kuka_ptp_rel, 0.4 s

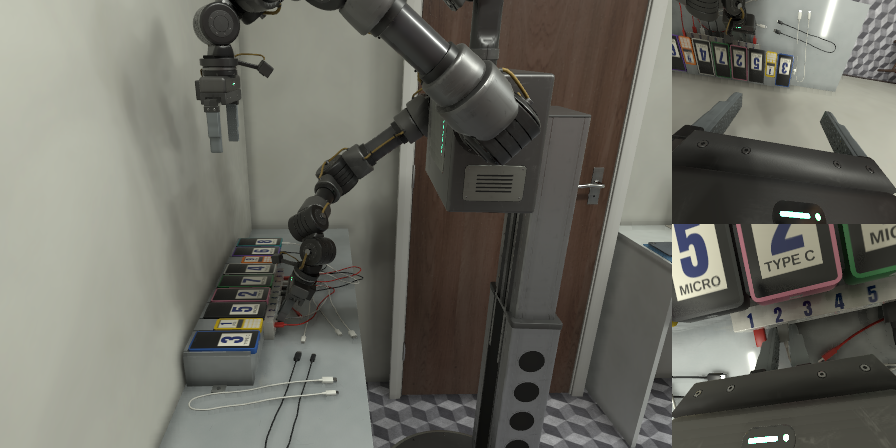R joints 54 6 -96 80 -52 -58 -39, 508 -8 842, 48 4 -88, 8 -100 0, 15. L joints 133 12 -126 80 -74 46 150, 567 182 1342, 0 0 -100, 0 100 0, 110. Torso joints 895. Base. Camera 299 1087 1502, 5 -94 -34, -100 -6 0

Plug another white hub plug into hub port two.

R: PTP_REL {A1 -1.29, A2 0.84, A3 0.69, A4 4.06, A5 -2.71, A6 -3.49, A7 2.93}
R: GRIP(0.0)
L: PTP_REL {A1 0.73, A2 0.87, A3 1.15, A4 2.18, A5 -0.12, A6 -0.76, A7 1.51}
SET_base({forward 0.7, left 0.0, turn_left 0.04})
